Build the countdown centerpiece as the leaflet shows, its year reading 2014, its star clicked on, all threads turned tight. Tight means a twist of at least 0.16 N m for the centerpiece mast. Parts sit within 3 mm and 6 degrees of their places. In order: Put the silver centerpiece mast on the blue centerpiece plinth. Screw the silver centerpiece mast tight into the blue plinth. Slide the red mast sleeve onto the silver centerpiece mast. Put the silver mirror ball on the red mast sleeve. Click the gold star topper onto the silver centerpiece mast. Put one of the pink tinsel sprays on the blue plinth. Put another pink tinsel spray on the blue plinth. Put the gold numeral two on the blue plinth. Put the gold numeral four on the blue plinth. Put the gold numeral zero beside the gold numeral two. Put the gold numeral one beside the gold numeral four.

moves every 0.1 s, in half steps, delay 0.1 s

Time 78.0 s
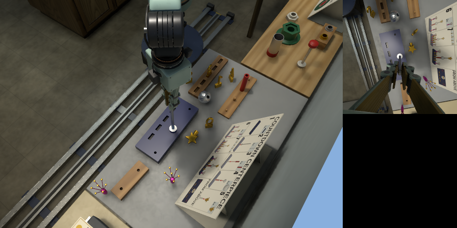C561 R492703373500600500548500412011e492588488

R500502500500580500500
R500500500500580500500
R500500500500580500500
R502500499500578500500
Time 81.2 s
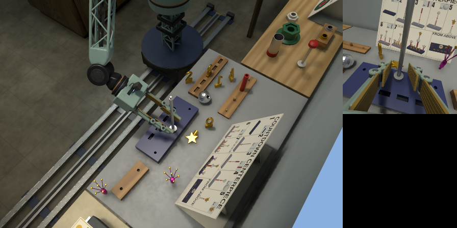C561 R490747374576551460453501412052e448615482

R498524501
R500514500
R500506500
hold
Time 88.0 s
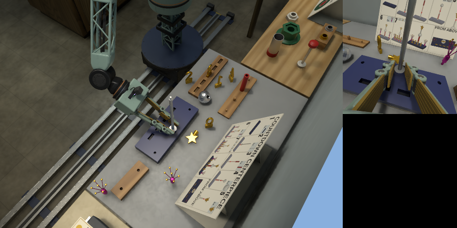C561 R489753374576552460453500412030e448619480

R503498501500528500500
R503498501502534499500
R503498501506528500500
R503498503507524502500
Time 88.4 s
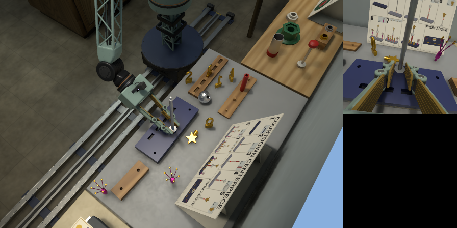C561 R489753375567549444437498422031e451612482

R503498503506526500500
R503498503504528499500
R505498502506526498500
R504498501506524498500
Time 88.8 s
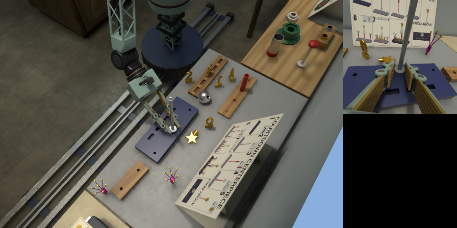C561 R489753375551550430420498440030e458604483

R504498501506528498500
R504498501504532499500
R506498498506528498500
R504498499506516498500
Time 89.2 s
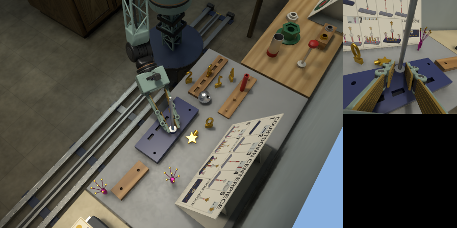C561 R490753376534550420409498459031e468600483

hold
hold
hold
hold
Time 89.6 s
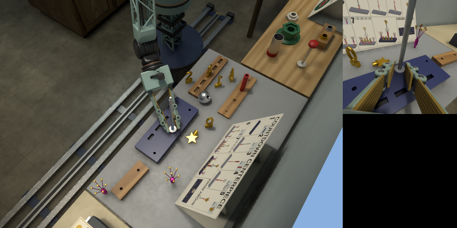C561 R490753376529552420406500466031e472598484

R502500499500500500517
hold
hold
hold
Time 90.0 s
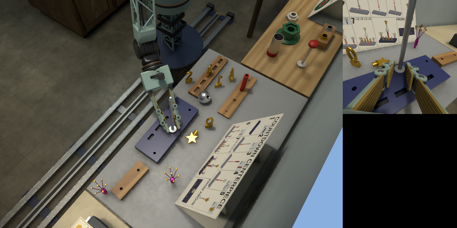C561 R490753376529552419406500466039e472598484

hold
hold
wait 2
R499500498500486500504
R497498497500472500500
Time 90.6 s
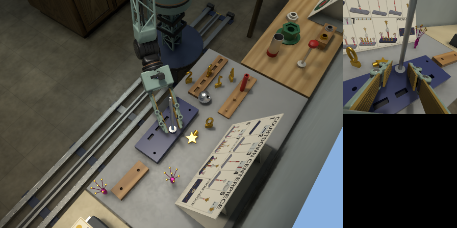C561 R491753376530552420406500465048e472598484

R493500498499466498500
R498500501499464498500
R497500499501464497500
R497498499501464497500
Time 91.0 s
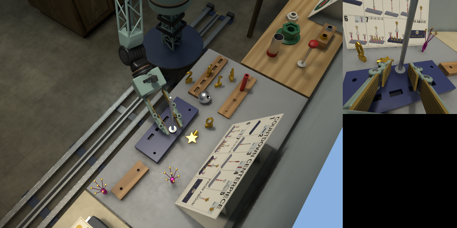C561 R490753375549552430419499442052e460603484

R497500499500466500500
R496500499500466500500
R497500499499466498500
R497502497501466497500
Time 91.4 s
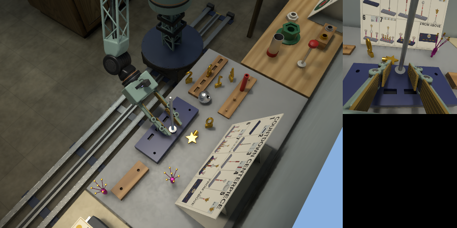C561 R489753375563552442433499426052e454607483

R497502497499466498500
R497500499499468498500
R498502501499480498500
R500500500
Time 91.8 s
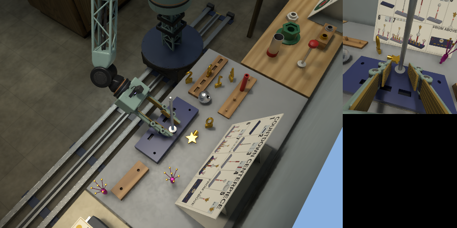C561 R489753374575552460453500412052e448618480

hold
hold
R499500498
R499500496
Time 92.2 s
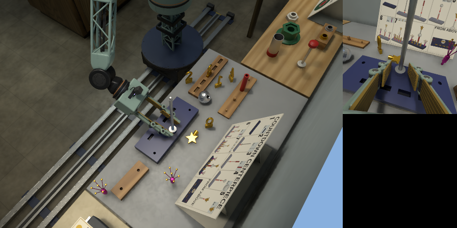C561 R489753374576552460453500412052e448619480

R499500496
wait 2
R500500500500500500460
R500498500500500500460
R500498500500500500460
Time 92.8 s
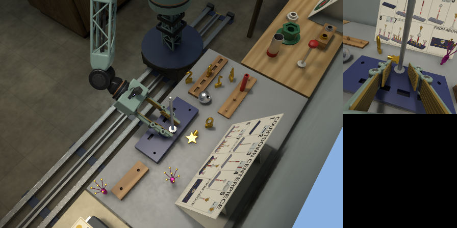C561 R489753374576551460453500412052e448619480

R500500500500500500460
R500502500500500500465
hold
R500500500500502500500
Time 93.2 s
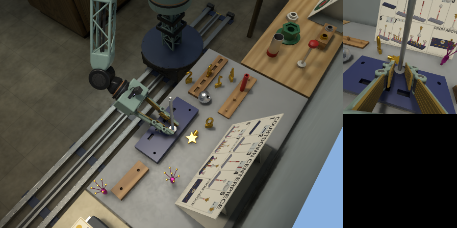C561 R489753374576551460453500412031e448619480

R502500499500514500500
R502500499500526500500
R503500501503534501500
R503500501505532502500
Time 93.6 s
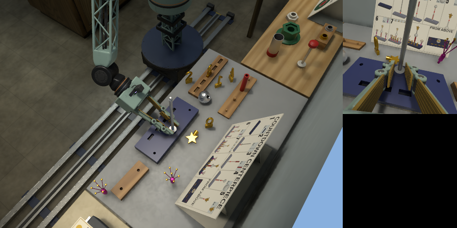C561 R489753374572550451444499417031e449615481

R503500503507528502500
R503500503506524500500
R503500503506524500500
R503500503506526498500
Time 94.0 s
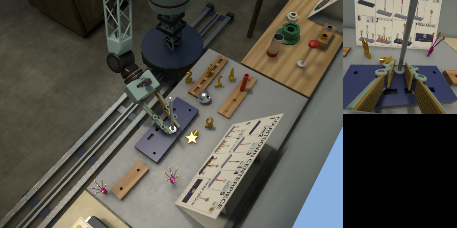C561 R489753374556550434424498435031e456606483

R503500501506528498500
R503500501506530498500
R504500501506530500500
R504500501504528499500
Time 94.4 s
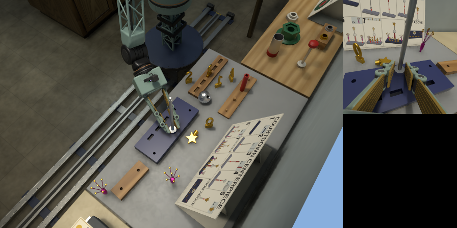C561 R490753375537550422410499456031e468600483

R504500499506516498500
R502500499
hold
hold
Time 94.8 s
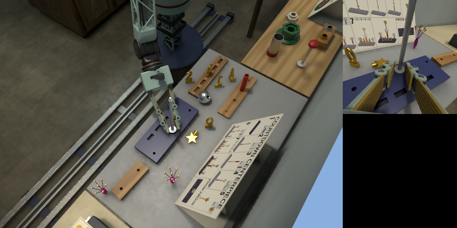C561 R490753375529553420406500466031e472598484

R500500500496502501517
hold
hold
hold
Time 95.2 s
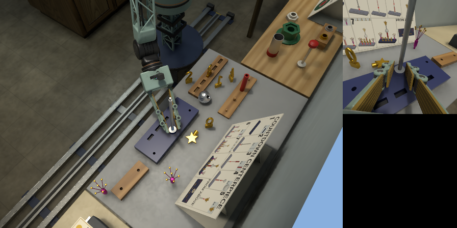C561 R490753375529551419406500466047e472599484

hold
hold
R500500500500486500504
R497500499500472500500
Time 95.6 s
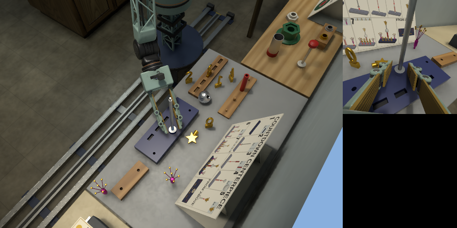C561 R490753375530552420406499465048e472598484

R493500498501466497500
R497500499501464497500
R497500499499464498500
R498502501499464498500
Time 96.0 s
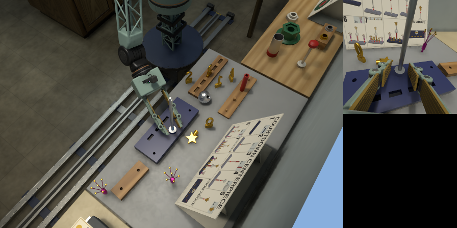C561 R490753374549552430419499442052e460603484

R498502501501464497500
R496500499501466497500
R497500499500466500500
R499502498500466500500
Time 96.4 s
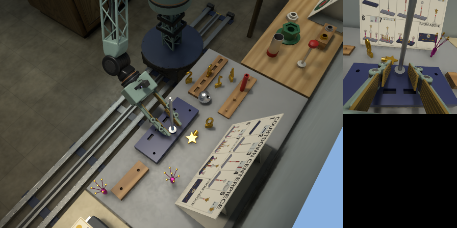C561 R489753374563552443433500426052e454608483

R497500497499466498500
R495502498499468498500
R497502499499480498500
hold
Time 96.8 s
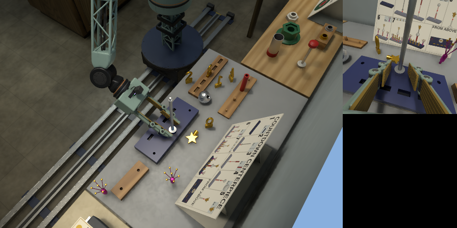C561 R489753374575552459452500412052e448617481

hold
hold
R499502498500500500500
hold
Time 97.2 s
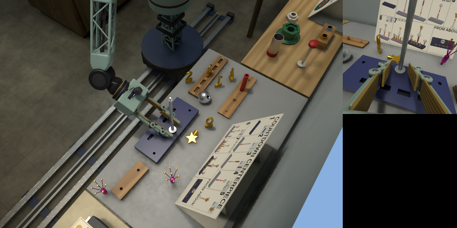C561 R489753374576552460453500412052e448619480

hold
hold
R500500500500500500460
R500500500500500500460
R500500500500500500460
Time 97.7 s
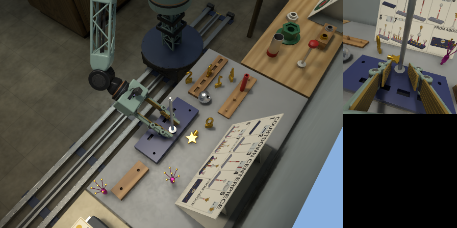C561 R489753373576552460453500411052e448619480

R500500500500500500460
R500500500500500500465
hold
R502500499499502498500
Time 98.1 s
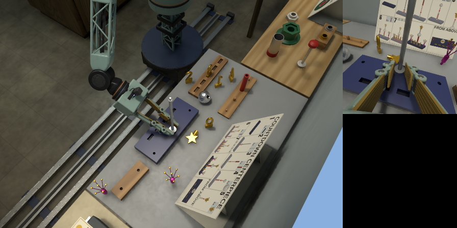C561 R489753373576552460453500412030e448619480

R503500501499512498500
R503500501500526500500
R503500501503534501500
R504498501507530502500
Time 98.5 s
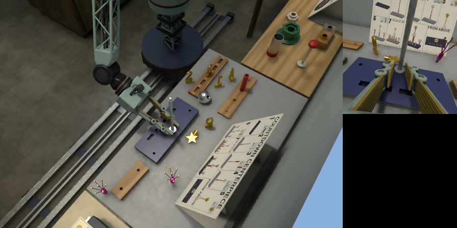C561 R489753374570549448441498420031e448616481

R504498501507524502500
R505498502506524500500
R505500502504526499500
R505500502504526499500
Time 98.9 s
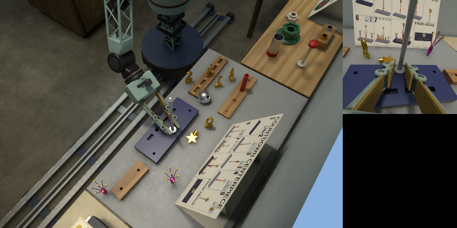C561 R489753374554550433423498437030e456606483

R504500501506526498500
R504500501506528498500
R504500501506530498500
R504500501506528498500
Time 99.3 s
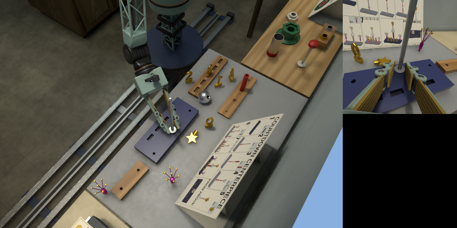C561 R490753375535550421409498459031e468601483

R504500499506516498500
hold
hold
hold
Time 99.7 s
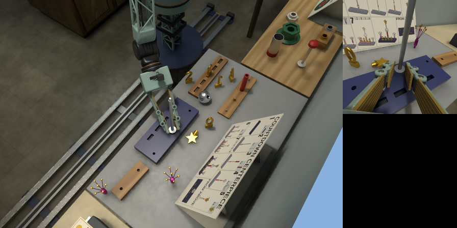C561 R490753375530553420406500465031e472599484

R500500500498500501517
hold
hold
hold
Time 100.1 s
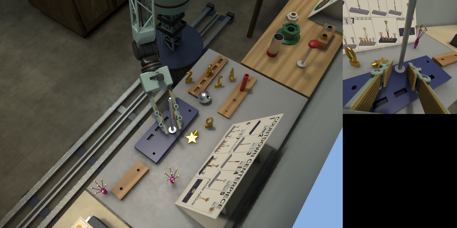C561 R490753375530552420406500465048e471599483

hold
hold
R494488519
R489474540
R501462561
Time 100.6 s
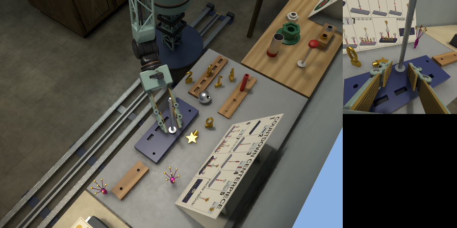C561 R489752377530552420406500465048e471598484

R524464568500496500500
R556470563500492500500
R580480552502490499500
R598490542502488499500
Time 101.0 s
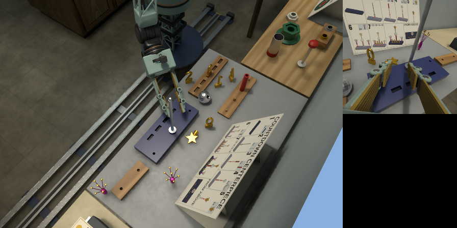C561 R496744391532551420407499463048e473588489

R601490538500486500500
R599492541502486499500
R596492544501484497500
R592492550501484497500
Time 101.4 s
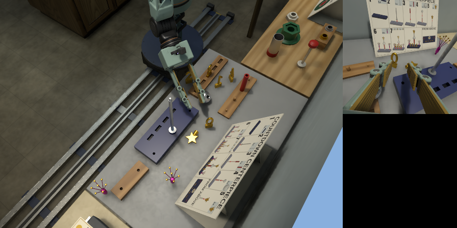C561 R517742400538552424411499455048e485583491

R589494553499484498500
R586492563500484500500
R581492567502484499500
R577492572501484497500
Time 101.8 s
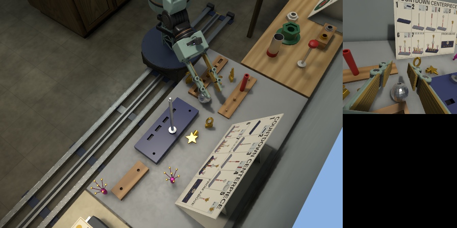C561 R536740412545552427415499447048e496580493

R573494574501484497500
R574496576501484497500
R572496572499486498500
R568502559499488498500
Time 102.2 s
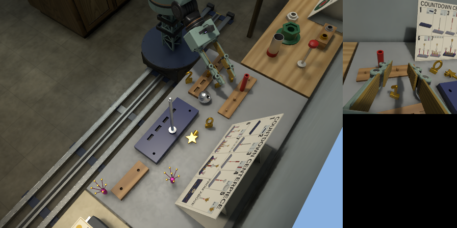C561 R553739430552552433421499438048e508577496

R559506541501490497500
R545512518
R534512501
R518508496
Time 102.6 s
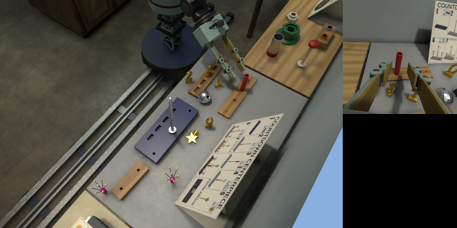C561 R563740436555552435423500436048e515578496

hold
hold
hold
R511512488
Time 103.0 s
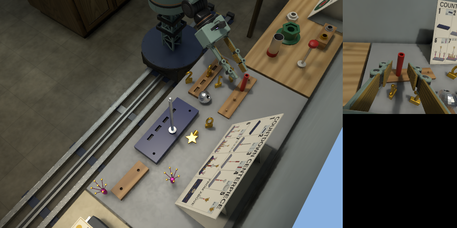C561 R564741435555552435424500435048e516579496

R520524474
R527530467
R525524470
R521518476
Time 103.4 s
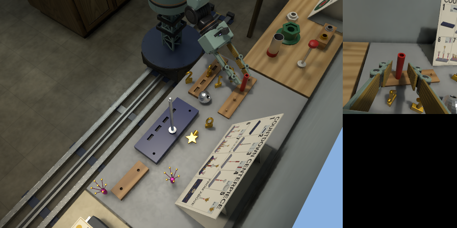C561 R568746430556552435424501435048e519583493

R515516482
R507506491
R503502497
hold
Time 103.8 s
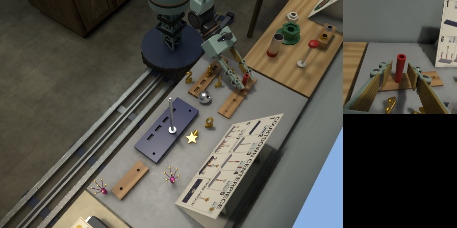C561 R571748427556552435424501435048e522587492

hold
hold
R500500500501500502460
R500500500501500502460
R500500500500500500460
